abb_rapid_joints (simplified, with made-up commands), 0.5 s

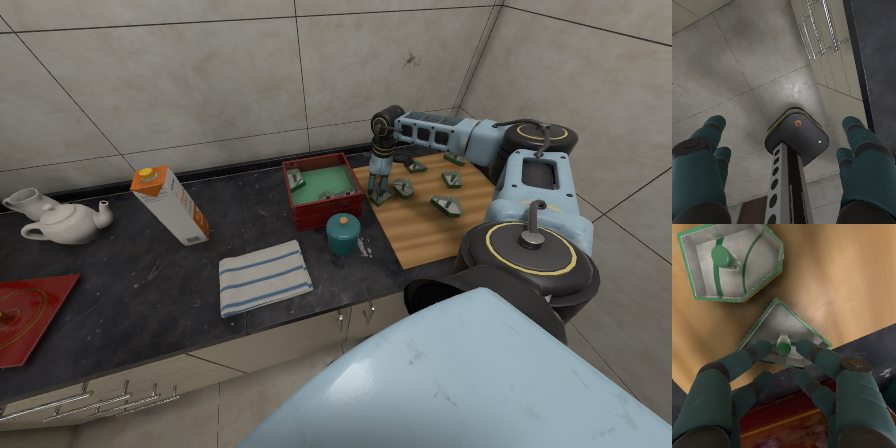R joints 75 80 -86 84 -91 79 54, 445 -503 795, -1 1 -100, -65 76 1, 23, tips 19 -20 131, 19 20 131, -19 19 131, -19 -19 131. L joints 115 109 -97 133 -84 108 -23, 289 406 940, 0 0 -100, 67 -74 0, 112, tips 19 66 131, 19 -66 131, -19 -66 131, -19 66 131. Torso joints 605. Base. Head -40 52. Camera 110 -49 1299, 47 -40 -78, -64 -77 0
T_ROB_R: MoveAbsJ [75.0,79.5,-86.1,84.1,-91.3,79.1,54.3], v10, fine, tool0;
T_ROB_R: g_MoveTo 22.9;
T_ROB_R: Set_thumb [18.5,-19.5,130.9];
T_ROB_R: Set_index [18.6,19.6,131.2];
T_ROB_R: Set_middle [-18.6,19.2,130.8];
T_ROB_R: Set_ring [-18.6,-19.4,130.8];
T_ROB_L: MoveAbsJ [115.2,109.1,-96.6,133.1,-84.1,107.9,-22.5], v10, fine, tool0;
T_ROB_L: g_MoveTo 111.7;
T_ROB_L: Set_thumb [18.6,66.1,131.0];
T_ROB_L: Set_index [18.6,-66.1,131.0];
T_ROB_L: Set_middle [-18.6,-66.1,131.0];
T_ROB_L: Set_ring [-18.6,66.1,131.0];
Set_torso [605.2];
Set_base [0.0,0.0,0.0];
Set_head [-40.0,51.6];

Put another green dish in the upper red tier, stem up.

T_ROB_R: MoveAbsJ [75.0,79.5,-86.1,84.2,-91.3,79.1,54.3], v10, fine, tool0;
T_ROB_R: g_MoveTo 8.9;
T_ROB_R: Set_thumb [18.5,-13.5,130.9];
T_ROB_R: Set_index [18.6,12.4,130.7];
T_ROB_R: Set_middle [-18.6,13.2,130.8];
T_ROB_R: Set_ring [-18.6,-13.5,130.8];
Set_base [0.0,-0.1,0.0];
